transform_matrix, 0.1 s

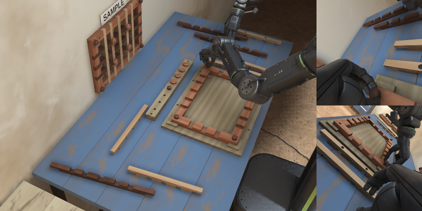R 481 -276 87, 0 0 -100, 2 100 0, 30, tips 13 18 105, 20 61 106, 5 60 105, -8 34 56, -18 33 50. L 528 -67 61, 0 0 -100, -83 56 0, 13, tips 13 -25 105, 20 -52 105, 5 -50 105, -8 -36 47, -18 -35 43. Base. Camera 173 1231 1102, 30 -64 -71, -90 -44 1
right matrix: -1.000 0.025 0.004 0.481 0.025 1.000 0.003 -0.276 -0.004 0.003 -1.000 0.087; gripper: 0.030; thumb: 0.013 0.018 0.105; index: 0.020 0.061 0.106; middle: 0.005 0.060 0.105; ring: -0.008 0.034 0.056; little: -0.018 0.033 0.050
left matrix: -0.561 -0.828 0.002 0.528 -0.828 0.561 -0.003 -0.067 0.001 -0.003 -1.000 0.061; gripper: 0.013; thumb: 0.013 -0.025 0.105; index: 0.020 -0.052 0.105; middle: 0.005 -0.050 0.105; ring: -0.008 -0.036 0.047; little: -0.018 -0.035 0.043
base: 0.000 0.000 0.000

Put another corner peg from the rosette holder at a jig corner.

right matrix: -1.000 0.025 0.003 0.481 0.025 1.000 0.002 -0.276 -0.003 0.002 -1.000 0.086; thumb: 0.013 0.018 0.104; ring: -0.009 0.034 0.055
left matrix: -0.561 -0.828 0.001 0.528 -0.828 0.561 -0.002 -0.066 0.001 -0.002 -1.000 0.056; gripper: 0.000; thumb: 0.015 -0.037 0.102; index: 0.018 -0.044 0.102; middle: 0.005 -0.047 0.104; ring: -0.009 -0.036 0.047; little: -0.018 -0.034 0.043
